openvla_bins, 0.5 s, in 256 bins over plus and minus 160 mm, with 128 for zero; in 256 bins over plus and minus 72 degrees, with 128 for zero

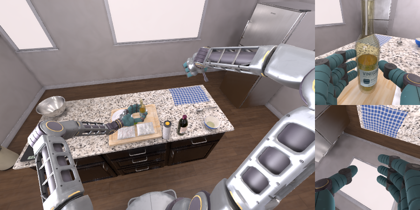R 296 -289 941, 21 -17 96, -89 37 26, 60, tips 0 -45 232, 37 43 234, 0 43 234, -37 43 234. L -152 63 1222, 70 -38 61, 71 51 -49, 64, tips 0 47 232, 37 -44 235, 0 -45 235, -37 -45 235. Camera 1972, 0 -69 -72

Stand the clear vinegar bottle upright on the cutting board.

128 128 128 128 128 128 76 128 128 128 128 128 128 128 128 128 128 128 128 128 128 128 128 128 128 108 128 137 128 128 120 128 128 121 128 128 122 128
